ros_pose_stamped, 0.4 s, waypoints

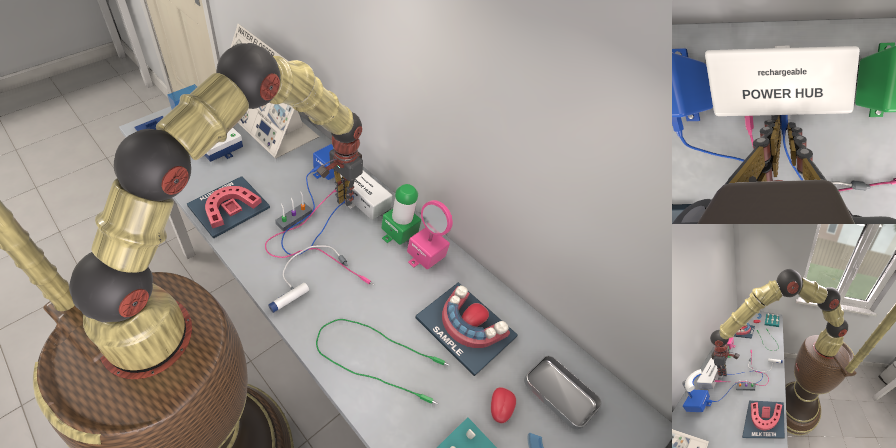R 711 9 48, 5 -1 -100, -20 -98 0, 11. Base. Camera -62 -552 1066, 51 39 -77, 63 -78 2
pose: {position: {x: 0.7115, y: 0.0087, z: 0.0475}, orientation: {x: 0.995, y: -0.099, z: 0.025, w: 0.002}}
gripper: {position: 0.0110}
base: {forward: 0.0000, left: 0.0000, turn_left: 0.000}

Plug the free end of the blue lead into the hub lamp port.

pose: {position: {x: 0.7302, y: 0.0046, z: 0.0530}, orientation: {x: 0.994, y: -0.098, z: 0.042, w: 0.003}}
gripper: {position: 0.0001}
base: {forward: 0.0001, left: 0.0000, turn_left: 0.000}
